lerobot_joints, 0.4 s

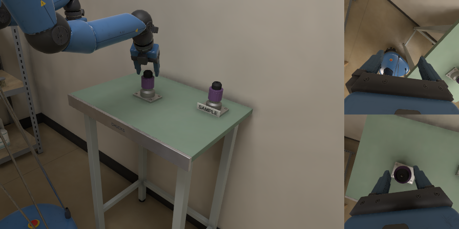R joints -20 16 79 12 -70 154, 580 12 111, 33 32 -89, 70 -71 0, 62. L joints 25 3 103 2 -103 -164, 434 372 131, 8 -1 -100, 64 -76 6, 94. Torso joints 845. Base. Camera 75 -839 464, 53 70 -48, 82 -57 6
{"right_j1.pos": -20.1, "right_j2.pos": 15.8, "right_j3.pos": 78.9, "right_j4.pos": 11.7, "right_j5.pos": -69.5, "right_j6.pos": 153.9, "right_grip.pos": 66, "left_j1.pos": 25.1, "left_j2.pos": 3.1, "left_j3.pos": 103.4, "left_j4.pos": 2.3, "left_j5.pos": -102.6, "left_j6.pos": -164.4, "left_grip.pos": 100, "t1.pos": 845.1, "forward.pos": 0.0, "left.pos": 0.0, "turn_left.pos": 0.0}

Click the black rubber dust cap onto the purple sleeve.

{"right_j1.pos": -19.5, "right_j2.pos": 14.0, "right_j3.pos": 84.3, "right_j4.pos": 11.7, "right_j5.pos": -73.2, "right_j6.pos": 154.1, "right_grip.pos": 100, "left_j1.pos": 25.1, "left_j2.pos": 3.0, "left_j3.pos": 103.6, "left_j4.pos": 2.3, "left_j5.pos": -102.6, "left_j6.pos": -164.4, "left_grip.pos": 100, "t1.pos": 845.0, "forward.pos": 0.0, "left.pos": 0.0, "turn_left.pos": 0.0}
